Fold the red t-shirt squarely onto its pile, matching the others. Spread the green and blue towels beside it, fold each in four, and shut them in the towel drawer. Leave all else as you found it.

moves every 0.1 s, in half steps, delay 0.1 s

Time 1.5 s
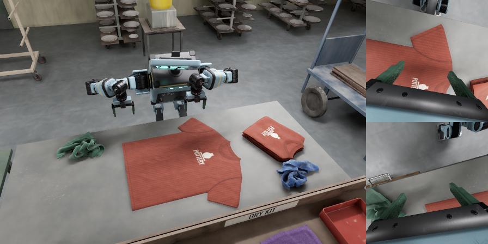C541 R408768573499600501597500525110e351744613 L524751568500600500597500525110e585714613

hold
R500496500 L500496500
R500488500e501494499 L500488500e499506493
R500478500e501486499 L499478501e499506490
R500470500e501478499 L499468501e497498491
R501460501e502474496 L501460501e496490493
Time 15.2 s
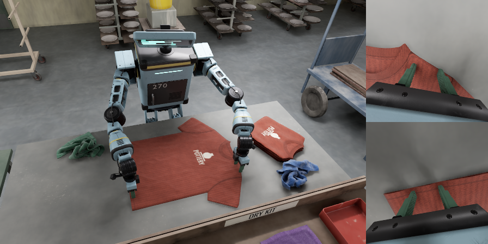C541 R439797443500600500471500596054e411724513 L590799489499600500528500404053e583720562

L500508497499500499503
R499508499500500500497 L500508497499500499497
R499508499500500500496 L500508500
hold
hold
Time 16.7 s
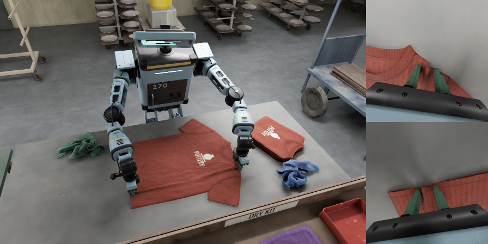C541 R439797443500600500471500596033e411724513 L590799489500600500529500404033e584720562

hold
hold
R499508499
R499508499501500501494 L501508499501500499493
hold
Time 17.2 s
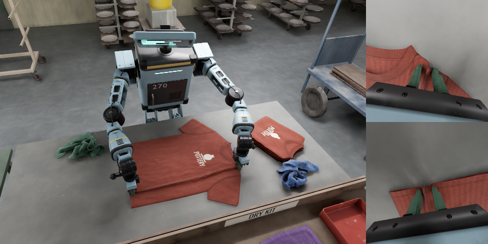C541 R439797443500600500471500596021e412724513 L590799489499600500529500404021e583720561

hold
hold
R499508501500500500494 L501508501499500499494
hold
L501508501500500500500
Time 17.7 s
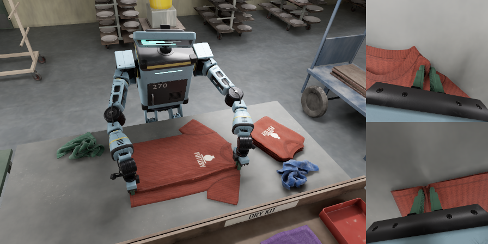C541 R439797443500600500471500596015e411724513 L590799489500600500529500404014e584720562

hold
R499508501500500500494 L501508499500500500495
hold
hold
L501508501
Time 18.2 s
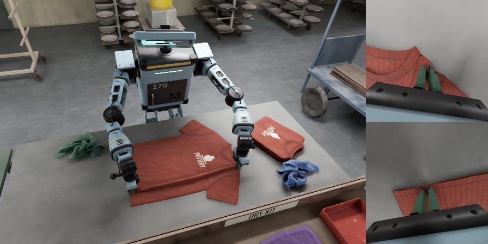C541 R439797443500600499471501596009e411725513 L590799489500600500529500404009e584720562

R500508500501500501497 L501508501501500499497
hold
hold
hold
hold
L501508499500500500490
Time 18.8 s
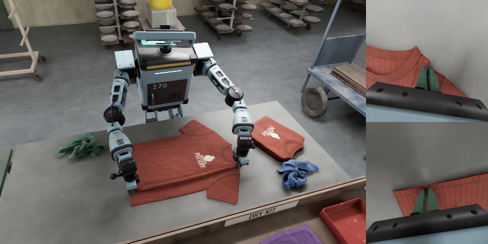C541 R439797443500600500471500596007e411724513 L590799489500600500529500404005e583720562

hold
hold
hold
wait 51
R499502501 L501500501
R499492501499500499500 L500490503499500499500
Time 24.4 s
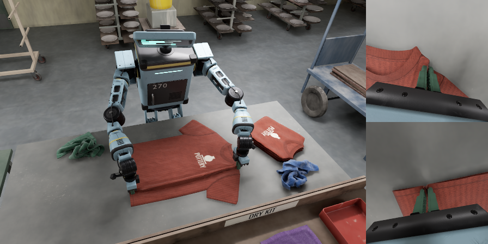C541 R439797443500600500471500596007e411724513 L590799489500600500529500404004e584720562

R497472503 L501470504496500498500
R496452507496500498500e453476497 L501450507496500498500
R498440507494500497500e449470498 L500438508496500498500
R497436506494502497500 L498434507494500500500
R497434506492502497500 L500432506490500498500
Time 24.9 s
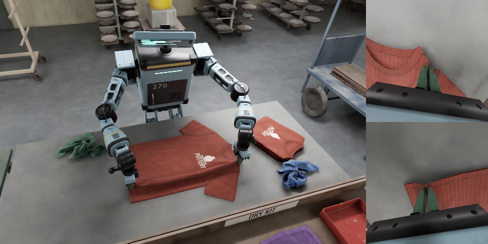C541 R438783445502600494472506596007e398719513 L590784490501600495529495404004e594713568

R499428501487500495500 L503428503487500495500e540460531
R499430501485500495500 L500430503485500495500e536460529
R500430500483500494500 L499430501482500495500
R501424499483500494500 L500426500482500495500
R500428500482500495500 L501430501483500494500
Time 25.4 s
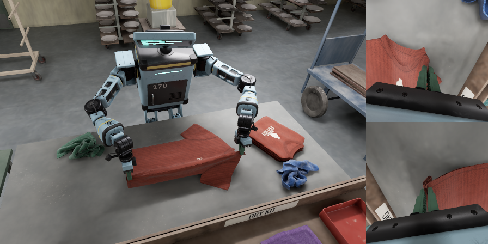C541 R438764445506598481472520594007e385712515 L590765491506598480528480406004e603704577

R500428500482500495500 L501430501482500495500
R500428500483500494500e469472510 L500428500482500495500
R501428499480500494500 L500428500482500495500
R501426499480500494500 L501428499480500494500
R501428499482500495500 L501430499480500494500e513474523
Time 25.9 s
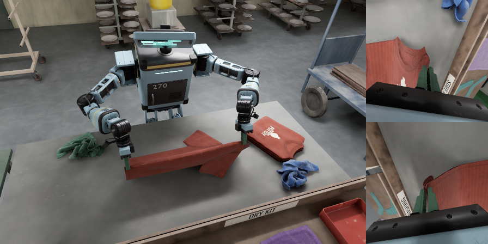C541 R438744445511592463474538589007e377706518 L590746491511592463527462411004e609697584

R500426497482500495500 L500426497480500494500e511470520
R500426494482500495500 L500426497483500494500
R500426494483500494500 L502426496483500494500
R503426492483500494500 L503426492482500495500
R502428487482500495500 L505428487482500495500
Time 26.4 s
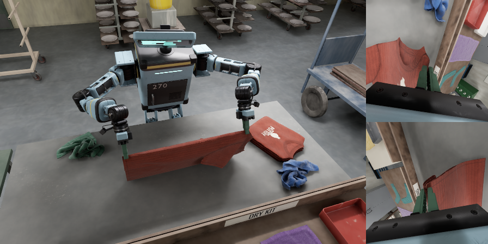C541 R438722444516583447476555580007e373700519 L591723489516583447524444420004e611690589

R505426482482500495500 L505428485483500494500
R505428479485500495500 L506428480485500495500
R505428476485500495500e509474495 L506428475485500495500
R506430475485500495500e509474495 L506430475483500494500
R509430472483500494500e513478493 L507430472483500494500e493474493
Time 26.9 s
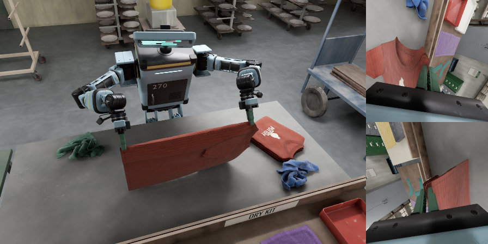C541 R440704438519575436479567572007e375694518 L592705484519574436521433429004e610685588

R509430469482500495500 L508432471483500494500
R508430468483500497500 L509430469482500495500
R508434468485500495500 L510432466483500497500
R508432465483500494500 L511432465483500494500
R510432464482500495500 L510432464483500494500
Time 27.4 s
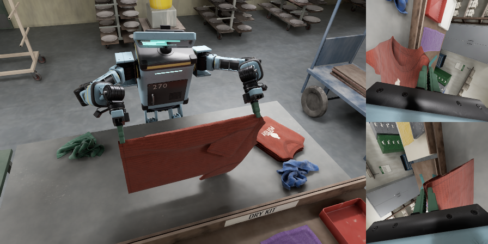C541 R442683428523562425483579559006e381689516 L595684474522561424517421441004e607680584

R508434462482500495500 L510434464482500495500
R510436461482502495500 L511434462482500495500
R510438458483502497500 L513438458483500494500e478478477
R513442455485500495500 L514442454483500494500e475474477
R513444449483500494500 L514442451483500494500e471480469
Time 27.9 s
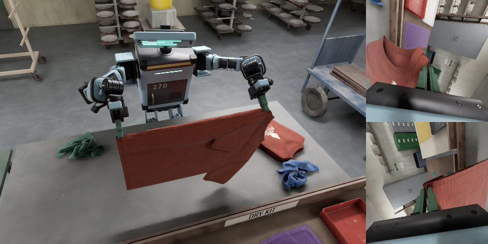C541 R446666417525548416486588546006e390683513 L598667462525548416513412454004e601674578

R513448449483500497490 L513446449485498495500
R511454454484500498500 L513454452486498497500
R510458461486502497500 L511458459486500497500
R507472472492502497500 L508472473489500497500
R505484482494500497500 L506484483
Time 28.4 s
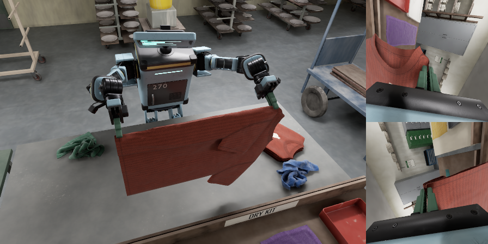C541 R448656406526539412489592537006e402677511 L600657452526538411511408463004e592671569

R503492492496500498500 L503492492
L500498497499500499500
hold
L501500501
hold
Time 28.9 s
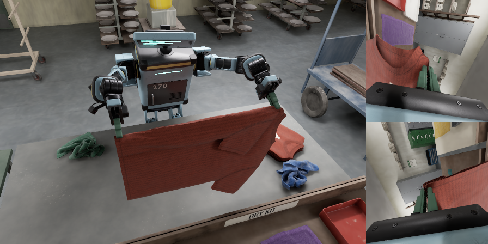C541 R449655405526537411489593536006e403676511 L601656451526537411510407464004e591671569

hold
hold
hold
hold
hold
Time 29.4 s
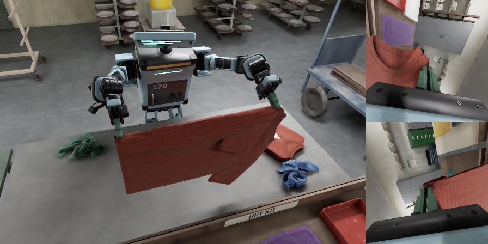C541 R449655405526537411489593536006e403677511 L601656451526537411510407464004e591671569

hold
hold
hold
hold
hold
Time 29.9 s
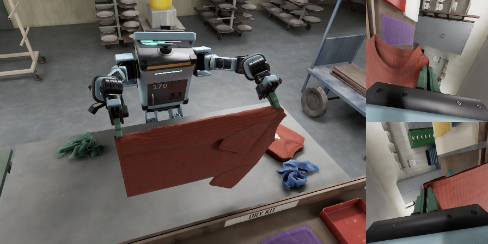C541 R449655405526537411489593536006e403677511 L601656451526537411510407464004e591671569

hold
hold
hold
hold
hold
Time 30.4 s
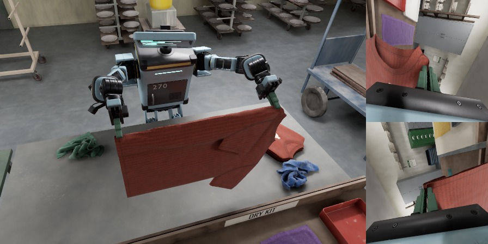C541 R449655405526537411489593536006e403677511 L601656451526537411510407464004e591671569

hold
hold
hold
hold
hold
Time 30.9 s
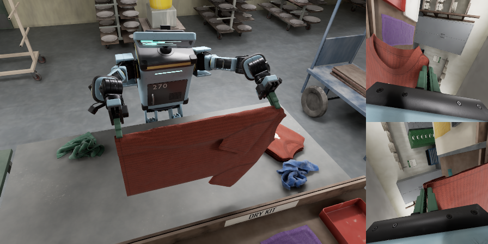C541 R449655405526537411489593536006e403677511 L601656451526537411510407464004e591671569

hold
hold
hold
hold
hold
R497506503501500501500 L500508503501500501500
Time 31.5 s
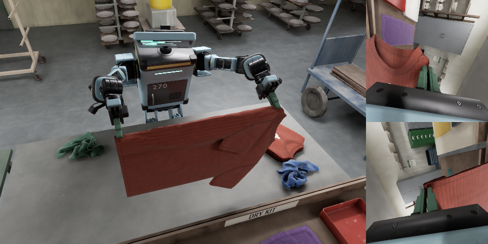C541 R449655405526537411489593536006e403677511 L601656451526537411510407464004e591671569

R497516506504500502500 L498518507504500502500
R495532513507500502500 L497532514507500502500
R494546520510500502500e467518503 L494544520510500502500
R491556528514500503500 L492556527513500505500
R489560535515500505500 L489562535515500505500
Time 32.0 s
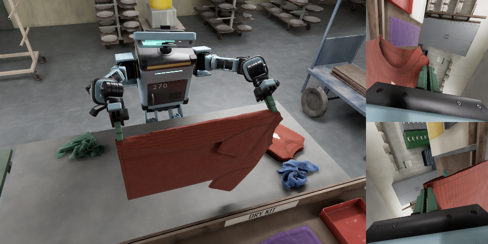C541 R447664410525545414487589543006e396680512 L599666455525545414513411457004e596674572

R489564541517498503500 L489564541517502506500
R489558546517496501500 L489558546515504508500
R487552551517494501500 L486550552514504509500e531512536
R486548555517494501500 L484548553514504509500
R484544559517494501500 L484546556514506509500
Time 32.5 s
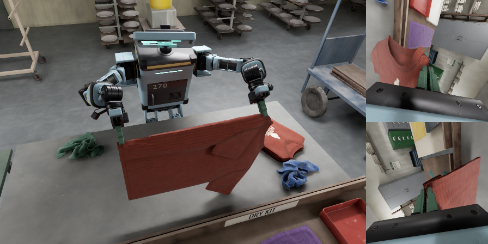C541 R443682424528559424484581557005e384688514 L595683470519559421517419444004e604679581

R485544558517494501500 L484546559514506509500
R485542558516494499500 L484542559514506509500
R484540559516496499500 L484540559514506509500
R484540559517496501500e460508521 L484540559514504509500
R485540560517494501500 L484542559514504509500e521510543
